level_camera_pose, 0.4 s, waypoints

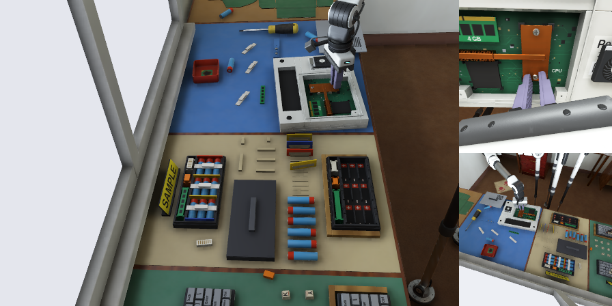R 253 875 1187, -1 100 0, -24 0 97, 13. Base. Camera 1679, -5 69 72, 100 8 0
R563719547499600500476500597013 B500500500

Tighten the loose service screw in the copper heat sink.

R563719547499600500435499576013
